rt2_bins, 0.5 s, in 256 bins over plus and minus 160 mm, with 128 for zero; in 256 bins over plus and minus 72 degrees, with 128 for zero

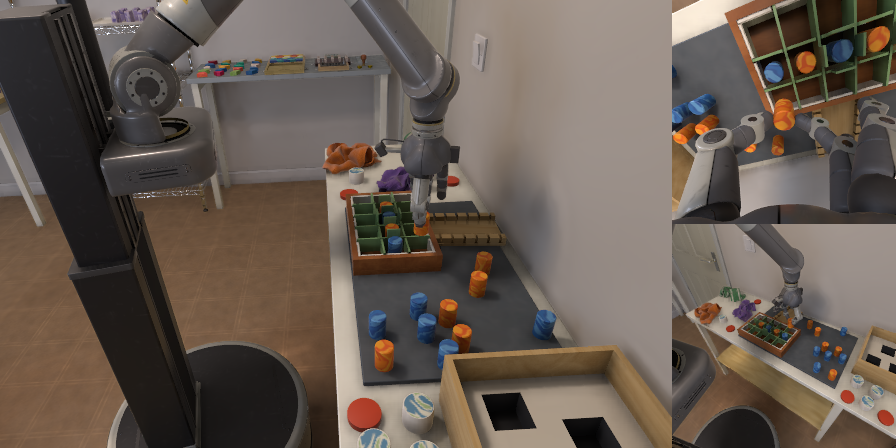R 573 -177 965, 1 0 -100, 55 84 0, 28, tips 0 -26 175, 30 103 173, 0 25 178, -30 96 176. Camera 198 -930 1453, 20 82 -53, 97 -26 -4

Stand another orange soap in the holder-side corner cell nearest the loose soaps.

0 127 128 110 128 128 128 234 128 128 128 128 124 130 128 128 128 128 127 129
